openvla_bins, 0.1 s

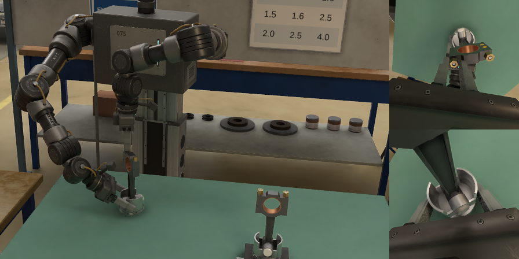R -216 239 1869, 79 51 35, 16 38 -91, 79. L -220 53 1825, -4 92 38, 7 38 -92, 22. Camera 969, 4 -92 -38

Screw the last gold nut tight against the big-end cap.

128 128 128 128 128 128 154 128 128 128 129 110 121 50
